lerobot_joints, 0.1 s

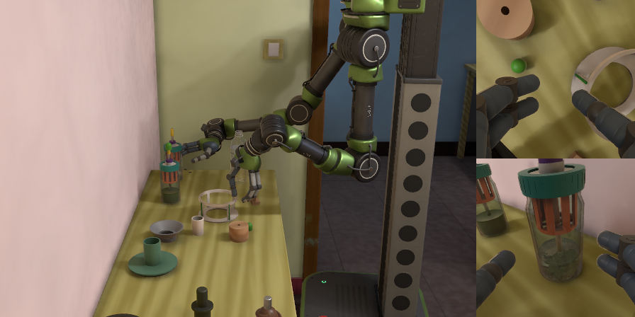R joints 3 25 55 80 -93 -3, 685 -29 76, 60 77 -21, 79 -62 0, 75, tips 0 -46 145, 12 45 147, -12 46 146. L joints 31 -9 130 35 -89 124, 429 359 100, 17 10 -98, 85 -52 9, 29, tips 0 24 146, 12 -23 147, -12 -23 146. Torso joints 537. Camera 205 2053 823, 13 -93 -33, -99 -14 0
{"right_j1.pos": 2.6, "right_j2.pos": 25.1, "right_j3.pos": 55.1, "right_j4.pos": 80.1, "right_j5.pos": -93.3, "right_j6.pos": -2.9, "right_grip.pos": 59, "right_thumb_x.pos": 0.0, "right_thumb_y.pos": -46.1, "right_thumb_z.pos": 145.4, "right_index_x.pos": 11.5, "right_index_y.pos": 45.4, "right_index_z.pos": 146.5, "right_middle_x.pos": -11.5, "right_middle_y.pos": 45.6, "right_middle_z.pos": 146.3, "left_j1.pos": 31.2, "left_j2.pos": -8.7, "left_j3.pos": 130.4, "left_j4.pos": 34.6, "left_j5.pos": -89.1, "left_j6.pos": 123.8, "left_grip.pos": 23, "left_thumb_x.pos": 0.0, "left_thumb_y.pos": 23.8, "left_thumb_z.pos": 145.5, "left_index_x.pos": 11.5, "left_index_y.pos": -22.8, "left_index_z.pos": 146.9, "left_middle_x.pos": -11.5, "left_middle_y.pos": -22.6, "left_middle_z.pos": 146.3, "t1.pos": 536.9}

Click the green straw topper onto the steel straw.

{"right_j1.pos": 2.6, "right_j2.pos": 25.1, "right_j3.pos": 55.1, "right_j4.pos": 80.1, "right_j5.pos": -93.3, "right_j6.pos": -3.0, "right_grip.pos": 60, "right_thumb_x.pos": 0.0, "right_thumb_y.pos": -46.1, "right_thumb_z.pos": 145.4, "right_index_x.pos": 11.5, "right_index_y.pos": 46.2, "right_index_z.pos": 145.8, "right_middle_x.pos": -11.5, "right_middle_y.pos": 45.9, "right_middle_z.pos": 145.7, "left_j1.pos": 34.4, "left_j2.pos": -4.8, "left_j3.pos": 124.7, "left_j4.pos": 31.8, "left_j5.pos": -94.8, "left_j6.pos": 129.6, "left_grip.pos": 23, "left_thumb_x.pos": 0.0, "left_thumb_y.pos": 23.7, "left_thumb_z.pos": 145.4, "left_index_x.pos": 11.5, "left_index_y.pos": -22.8, "left_index_z.pos": 146.8, "left_middle_x.pos": -11.5, "left_middle_y.pos": -22.7, "left_middle_z.pos": 146.3, "t1.pos": 536.9}
